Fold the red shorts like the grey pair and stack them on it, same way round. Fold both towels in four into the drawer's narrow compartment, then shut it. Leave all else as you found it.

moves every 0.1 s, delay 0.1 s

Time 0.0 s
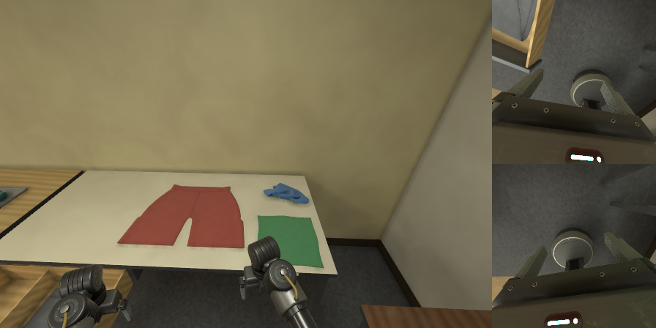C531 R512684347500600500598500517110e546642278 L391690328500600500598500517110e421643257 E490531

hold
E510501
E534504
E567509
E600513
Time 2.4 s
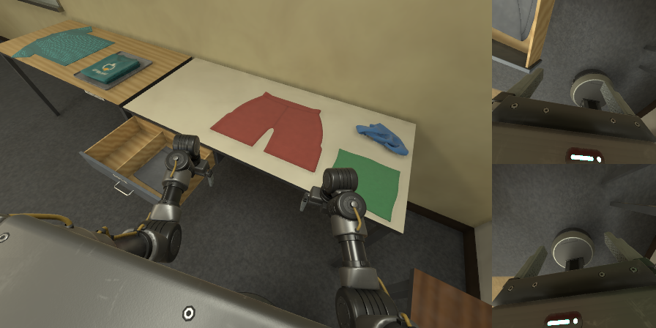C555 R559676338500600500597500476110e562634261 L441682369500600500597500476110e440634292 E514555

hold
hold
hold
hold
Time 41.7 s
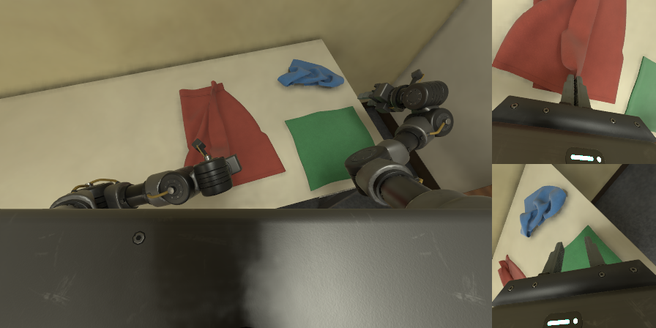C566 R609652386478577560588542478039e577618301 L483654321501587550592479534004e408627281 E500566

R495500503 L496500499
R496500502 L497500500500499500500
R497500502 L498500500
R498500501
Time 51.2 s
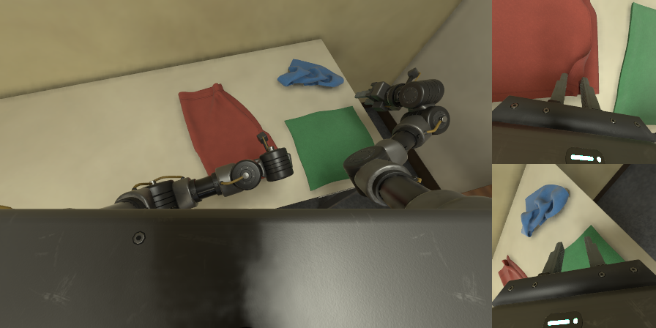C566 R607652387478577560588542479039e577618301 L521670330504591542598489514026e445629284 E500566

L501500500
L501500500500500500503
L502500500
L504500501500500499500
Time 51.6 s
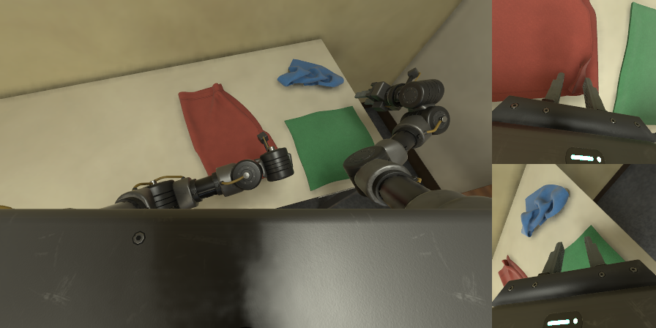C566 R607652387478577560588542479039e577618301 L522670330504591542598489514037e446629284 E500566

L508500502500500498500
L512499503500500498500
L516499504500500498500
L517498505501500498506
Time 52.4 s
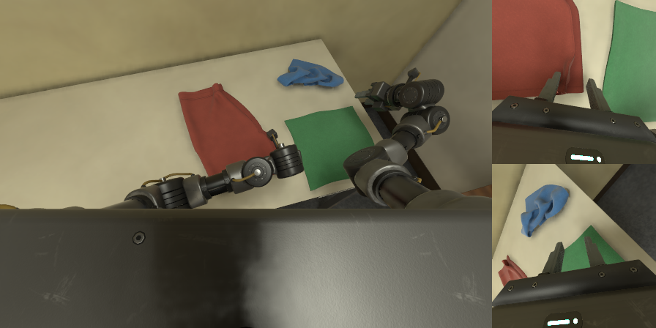C566 R607652387478577560588542479039e577618301 L530669332508590543598485513050e452627285 E500566

L495470503504500499500
L493467504504500499505
L491471503503498500500
L490479504502496500500
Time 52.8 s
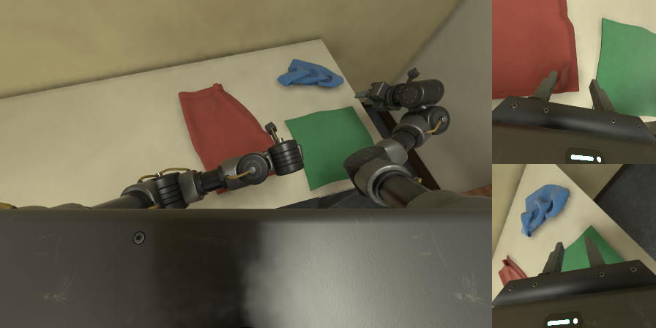C566 R607652387478577560588542479039e577618301 L528657333509587548598483512062e450626288 E500566

L486487503501494500500
L482490502500492500505
L476491500500491500500
L472492499500491500503
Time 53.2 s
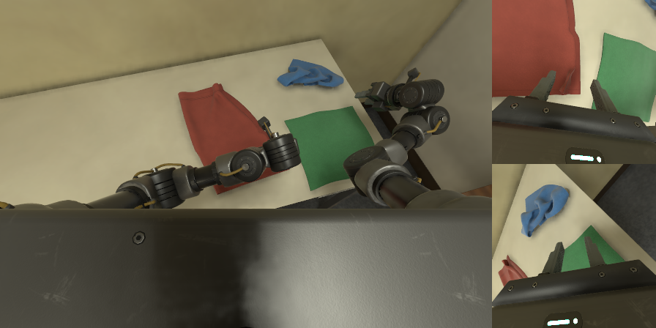C566 R607652387478577560588542479039e577618301 L523652334505587549596482521067e447625291 E500566

L467494499500491500500
L464494499500491501500
L460495498500491501500
L459495497500492500504
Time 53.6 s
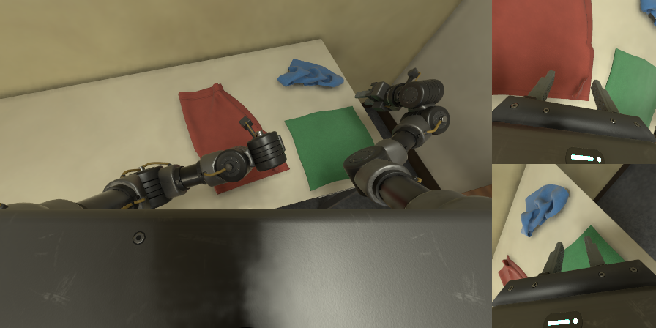C566 R607652387478577560588542479039e577618301 L509649333499587550593483532070e439625292 E500566

L457497496500492500500
L456497496500493500500
L455498496500493501500
L455498496500493501504
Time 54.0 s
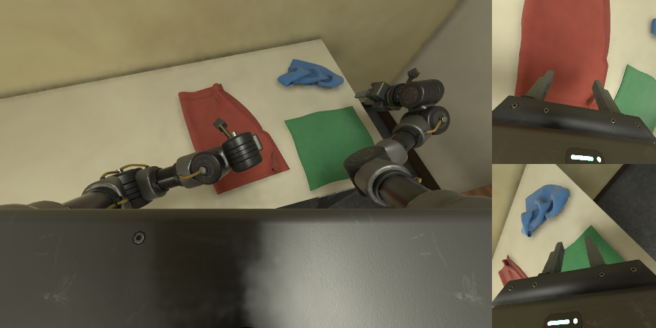C566 R607652387478577560588542479039e577618301 L493648332494587549589482541074e426626291 E500566

L457498496500493501500
L457499496500494500500
L459499496500495500500
L461500496500495500500
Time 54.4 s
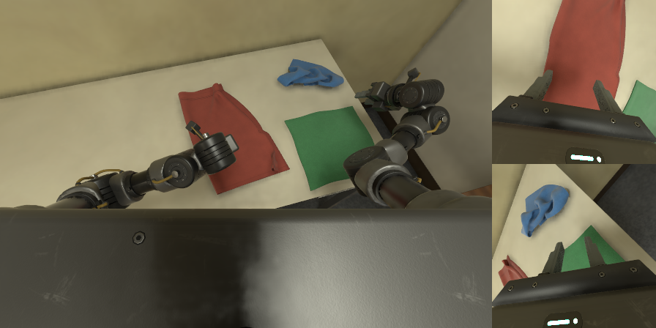C566 R607652387478577560588542479039e577618301 L476647330490587549585482549078e412625287 E500566

L472500497500496501500
L486500498
L497500499
L500500500500500500500
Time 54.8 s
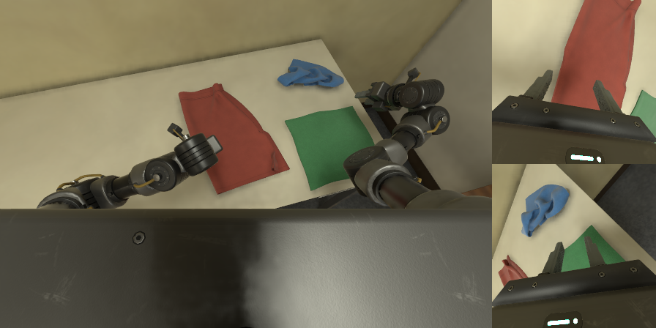C566 R607652387478577560588542479039e577618301 L467647329487587548583483552078e403624283 E500566

hold
L500500500
hold
R500500500500500499500
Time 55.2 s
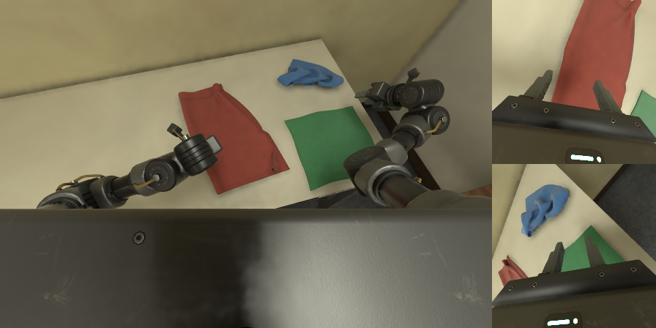C566 R607652387478577560588542479039e577618301 L467647329488587548583483552078e403624283 E500566

R501500500499500498500
R503499499498500496500
R503498499498500494500
R503498499498499491500
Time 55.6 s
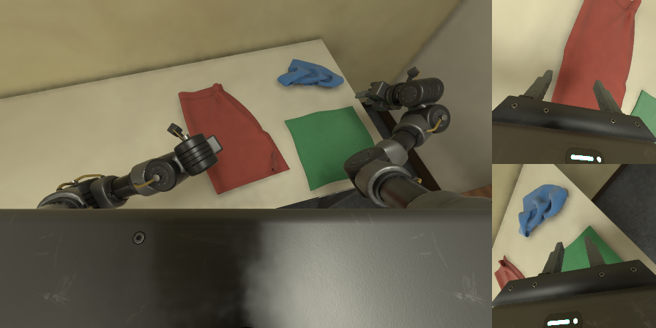C566 R608652387481579559590538478039e577619300 L467647329488587548583483552078e403624283 E500566

R502497499497499489500
R500496499497498487500e501508489
R495494500497498486500e499509487
R489494500498497486500e500510485
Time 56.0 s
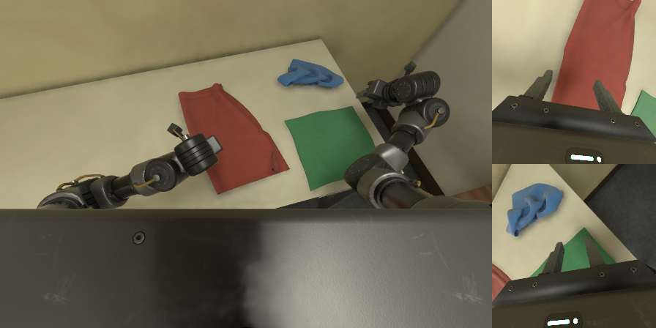C566 R608651387492583555595523479039e578621297 L467647329488587548583483552078e402624283 E500566

R482493500499496485500e502511483
R475494498499495485500e502512481
R465495496500493486500e501512479
R456496493501492487500e502511478
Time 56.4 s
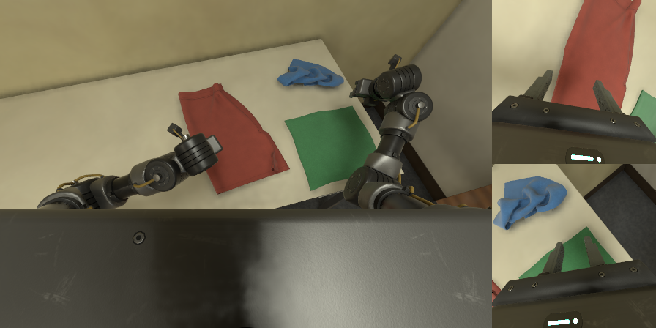C566 R600648387506584554599503484039e579625290 L467647329488587548583483552078e403624283 E500566

R447499489501490489500e502512476
R439503484501489491500e501512475
R433506478501487493500e500511474
R428509470501486495500e500511473
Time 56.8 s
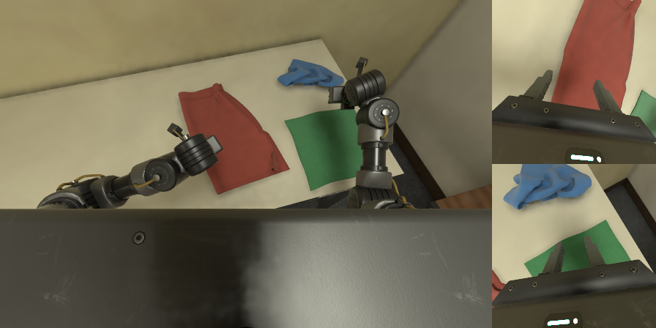C566 R579648382511582556599489497039e580630281 L467647329488587548583483552078e403624283 E500566

R425511462500486498500e500511472
R427514456499486500500e500510472
R430514451498486502500e499508473
R435514447497487503500e499508473
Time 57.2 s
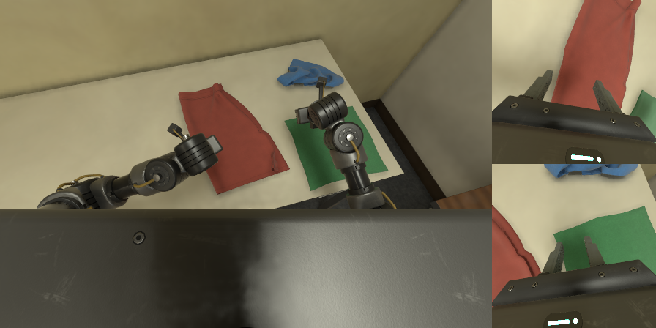C566 R551653367503582557598486516039e581634271 L467647329488587548583483552078e403624283 E500566

R441512445496488504500e498507475
R447512445496489505500e498506476
R453509448496490505500e498505478
R462507453496491505500e498504480
